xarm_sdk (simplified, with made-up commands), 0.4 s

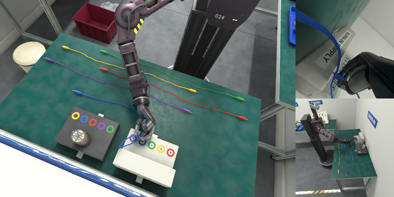R 648 -236 82, 97 -23 -6, 23 97 1, 7, tips 12 29 104, 18 49 105, 5 49 104, -8 36 47, -18 36 42. Base. Camera 798 -206 713, -44 -5 -90, -23 97 6
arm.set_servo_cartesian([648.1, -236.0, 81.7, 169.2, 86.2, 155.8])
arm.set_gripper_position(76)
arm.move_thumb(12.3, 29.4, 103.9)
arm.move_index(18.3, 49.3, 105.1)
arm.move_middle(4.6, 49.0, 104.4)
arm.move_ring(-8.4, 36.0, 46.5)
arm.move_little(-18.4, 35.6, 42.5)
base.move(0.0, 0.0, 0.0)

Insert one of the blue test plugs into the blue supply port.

arm.set_servo_cartesian([650.4, -222.7, 85.2, 169.2, 86.3, 155.8])
arm.set_gripper_position(0)
arm.move_thumb(14.0, 50.3, 95.0)
arm.move_index(17.1, 36.9, 100.1)
arm.move_middle(4.6, 38.6, 99.1)
arm.move_ring(-8.5, 36.2, 46.3)
arm.move_little(-18.1, 35.6, 42.5)
base.move(0.0, 0.1, 0.0)
